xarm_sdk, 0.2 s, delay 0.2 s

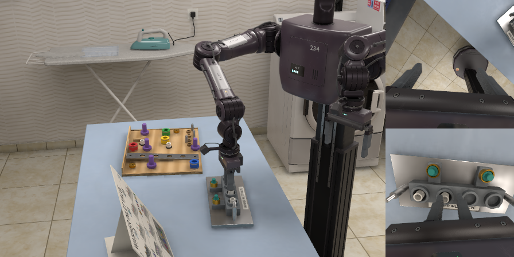R 493 -31 942, 0 0 -100, -50 -87 0, 26. L 401 347 1196, 0 0 -100, 0 -100 0, 110. Base. Camera 1603 1032 1861, -60 -68 -42, -74 67 -2
right.set_servo_cartesian([492.9, -30.6, 942.3, -179.9, 0.0, -29.8])
right.set_gripper_position(199)
left.set_servo_cartesian([400.6, 346.8, 1196.3, 179.9, 0.1, 0.0])
left.set_gripper_position(850)
base.move(0.0, 0.0, 0.0)

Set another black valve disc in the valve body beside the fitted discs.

right.set_servo_cartesian([483.5, -121.1, 956.5, -180.0, 0.0, -30.9])
right.set_gripper_position(238)
left.set_servo_cartesian([400.5, 345.8, 1196.7, 179.9, 0.1, 0.0])
base.move(-0.1, 0.1, 0.0)
